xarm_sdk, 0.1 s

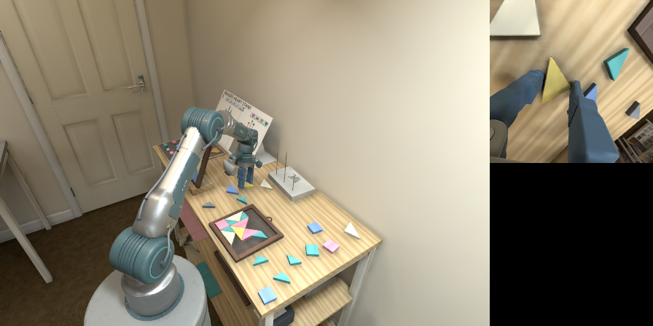R 638 113 22, -19 1 -98, -98 6 19, 48. Base. Camera -205 -511 840, 68 49 -55, 58 -82 -1
arm.set_servo_cartesian([638.1, 113.3, 21.8, 169.2, -0.1, -93.4])
arm.set_gripper_position(451)
base.move(0.0, 0.0, 0.0)

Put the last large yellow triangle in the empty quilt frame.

arm.set_servo_cartesian([638.0, 112.9, 22.4, 169.1, -0.2, -93.4])
arm.set_gripper_position(338)
base.move(0.0, -0.1, 0.0)
